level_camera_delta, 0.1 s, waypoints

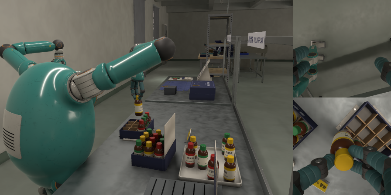R -49 306 1254, 1 100 -1, -52 1 85, 15, tips 0 -16 145, 12 16 146, -12 16 146. L -587 271 1630, 0 100 0, 59 1 81, 90, tips 0 54 146, 12 -53 147, -12 -53 147. Base. Camera 558, 0 24 97, 100 2 0

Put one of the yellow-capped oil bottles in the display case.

R471530524500500502486t500514494i500489496m500489496 L500500500500501500500 B500500500
